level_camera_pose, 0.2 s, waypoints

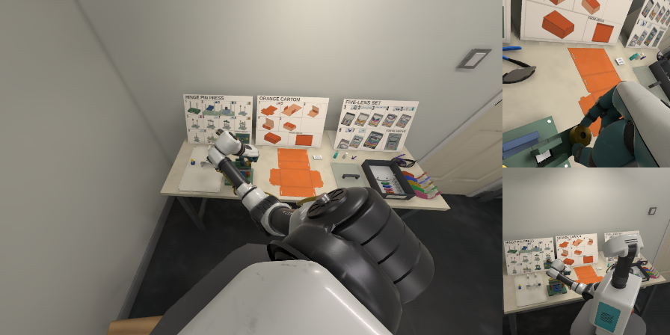R -15 630 546, 0 100 0, 81 0 58, 11, tips 13 27 124, 16 63 125, 7 43 65, -9 40 58, -21 40 52. Base. Head -41 51. Camera 763, 0 78 63, 100 0 0
R496658387500600500581500558011t500500500i500500500m500500500r500500500l500500500 B500500500 E500500

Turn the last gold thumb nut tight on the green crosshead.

R496658387500600500557500582016t500497500i500503500m500500501l500500501 E503498
